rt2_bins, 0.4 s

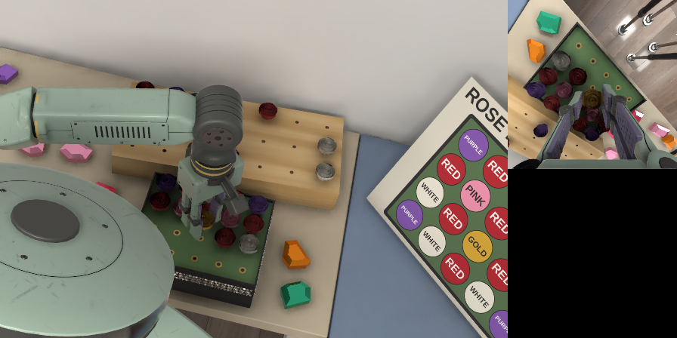R 529 43 134, 0 -1 -100, -92 40 0, 31. Base. Camera -137 -300 1261, 56 23 -79, 54 -83 13

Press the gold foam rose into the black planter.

0 128 129 117 128 128 128 206 128 128 128
